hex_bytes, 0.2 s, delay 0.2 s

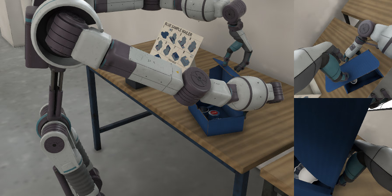R 424 896 1551, -31 93 18, -17 -24 96, 100, tips 21 -2 153, 30 118 155, 6 118 154. L 387 662 1573, -43 90 -11, -87 -45 -20, 51, tips 21 -23 153, 30 -94 154, 6 -94 155. Base. Camera 1741, -1 47 88, 100 2 0

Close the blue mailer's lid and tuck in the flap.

80080080080080080029C8008008008008008008008008008027C48CF845800807924800800800800800800800800800800800800
